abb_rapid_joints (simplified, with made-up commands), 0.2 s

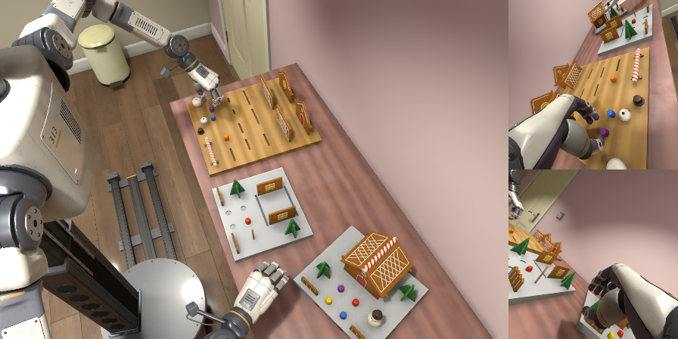R joints -3 51 -26 95 -27 25 66, 490 -228 111, 46 49 -74, 52 53 67, 30, tips 15 24 124, 21 69 126, 4 69 125, -12 70 122, -27 72 109. L joints 16 84 -59 90 134 -23 -75, 403 475 70, 0 0 -100, -79 62 0, 32, tips 15 -23 125, 24 -70 126, 6 -70 125, -10 -40 66, -21 -39 59. Torso joints 890. Base. Camera 463 -589 1070, 4 59 -81, 98 -16 -7
T_ROB_R: MoveAbsJ [-3.3,50.8,-26.4,94.7,-27.1,25.2,66.5], v10, fine, tool0;
T_ROB_R: g_MoveTo 30.1;
T_ROB_R: Set_thumb [15.0,24.1,124.1];
T_ROB_R: Set_index [21.0,69.4,125.5];
T_ROB_R: Set_middle [4.1,68.9,125.4];
T_ROB_R: Set_ring [-12.4,69.7,121.7];
T_ROB_R: Set_little [-27.5,72.0,109.2];
T_ROB_L: MoveAbsJ [16.0,83.9,-58.7,90.3,133.6,-22.9,-74.9], v10, fine, tool0;
T_ROB_L: g_MoveTo 32.0;
T_ROB_L: Set_thumb [14.7,-23.1,124.5];
T_ROB_L: Set_index [24.1,-69.9,125.7];
T_ROB_L: Set_middle [6.1,-70.3,125.4];
T_ROB_L: Set_ring [-9.9,-40.0,66.1];
T_ROB_L: Set_little [-21.3,-39.0,59.4];
Set_torso [890.1];
Set_base [0.0,0.0,0.0];

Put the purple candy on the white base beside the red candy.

T_ROB_R: MoveAbsJ [-3.4,50.8,-26.3,94.8,-27.1,25.2,66.4], v10, fine, tool0;
T_ROB_R: g_MoveTo 30.2;
T_ROB_R: Set_thumb [15.1,23.6,124.5];
T_ROB_R: Set_index [21.0,68.8,125.7];
T_ROB_R: Set_ring [-12.5,70.2,121.8];
T_ROB_R: Set_little [-27.4,72.2,109.2];
T_ROB_L: MoveAbsJ [15.3,82.4,-58.5,88.8,134.0,-22.6,-76.4], v60, fine, tool0;
T_ROB_L: g_MoveTo 31.8;
T_ROB_L: Set_thumb [14.8,-23.3,124.5];
T_ROB_L: Set_ring [-10.0,-39.9,65.6];
T_ROB_L: Set_little [-21.0,-39.0,59.5];
Set_base [0.1,-0.2,0.0];
